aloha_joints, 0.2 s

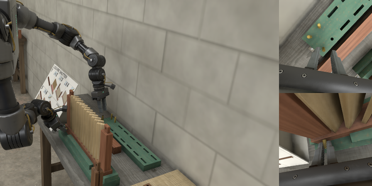R joints 9 6 -84 95 42 -58 -144, 330 83 64, 53 34 -77, 22 -94 -26, 8. L joints 68 30 -102 79 -48 -14 -92, 563 201 108, 18 -19 -97, -72 -69 1, 28. Torso joints 918. Base. Camera 215 -1238 790, 34 87 -35, 94 -33 10
[1.188, 0.518, -1.786, 1.386, -0.838, -0.246, -1.599, 0.26, 0.164, 0.108, -1.474, 1.654, 0.733, -1.008, -2.511, 0.08, 0.918, 0.000, 0.000, 0.000]

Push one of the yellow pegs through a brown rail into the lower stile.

[1.188, 0.517, -1.786, 1.383, -0.838, -0.244, -1.601, 0.26, 0.165, 0.109, -1.472, 1.651, 0.729, -0.998, -2.507, 0.00, 0.918, 0.000, 0.000, 0.000]
